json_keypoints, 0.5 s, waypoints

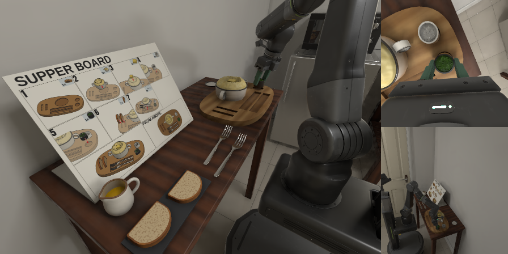R 369 -368 58, 24 -9 -97, -34 -94 0, 47. Base. Camera 122 530 365, 50 -67 -54, -81 -59 -2
{"arm": {"points": [340.4, -357.6, 173.8, 381.0, -336.3, 58.0, 358.0, -399.4, 57.8]}, "base": [0.0, 0.0, 0.000]}

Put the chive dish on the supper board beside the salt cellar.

{"arm": {"points": [340.4, -357.5, 163.2, 378.7, -342.9, 47.3, 360.5, -392.7, 47.2]}, "base": [0.0, -0.8, 0.000]}
